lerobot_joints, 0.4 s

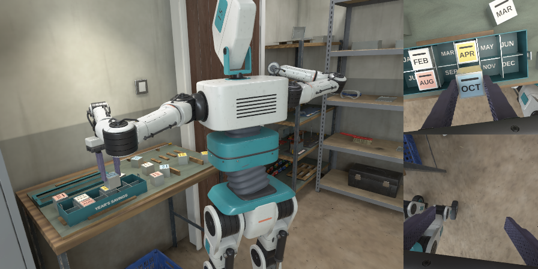R joints 104 84 -81 134 -72 105 -127, 288 -331 218, 0 0 -100, 0 -100 0, 128. L joints 96 132 -90 128 90 -96 19, 152 524 131, 0 0 -100, 40 -92 0, 46. Torso joints 403. Base. Camera -864 523 566, 89 -34 -29, -37 -93 -6
{"right_j1.pos": 104.0, "right_j2.pos": 84.3, "right_j3.pos": -81.0, "right_j4.pos": 134.5, "right_j5.pos": -72.5, "right_j6.pos": 105.2, "right_j7.pos": -127.3, "right_grip.pos": 100, "left_j1.pos": 95.8, "left_j2.pos": 132.3, "left_j3.pos": -89.6, "left_j4.pos": 128.3, "left_j5.pos": 90.1, "left_j6.pos": -96.3, "left_j7.pos": 19.3, "left_grip.pos": 36, "t1.pos": 403.0, "forward.pos": 0.0, "left.pos": 0.0, "turn_left.pos": 0.0}

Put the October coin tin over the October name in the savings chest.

{"right_j1.pos": 103.4, "right_j2.pos": 84.6, "right_j3.pos": -81.4, "right_j4.pos": 134.8, "right_j5.pos": -73.2, "right_j6.pos": 104.4, "right_j7.pos": -127.5, "right_grip.pos": 100, "left_j1.pos": 97.0, "left_j2.pos": 132.8, "left_j3.pos": -92.4, "left_j4.pos": 128.3, "left_j5.pos": 88.2, "left_j6.pos": -95.4, "left_j7.pos": 18.8, "left_grip.pos": 29, "t1.pos": 408.6, "forward.pos": 0.0, "left.pos": 0.0, "turn_left.pos": 0.0}
